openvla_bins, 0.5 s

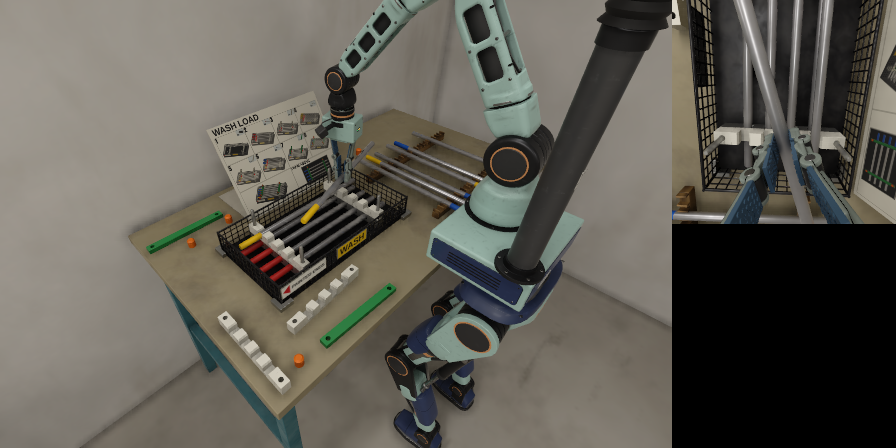R 20 -149 1085, 2 75 66, -89 -29 35, 16. Base. Camera 752, -1 -76 -65

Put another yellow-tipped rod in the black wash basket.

63 173 102 128 166 161 0 128 128 128
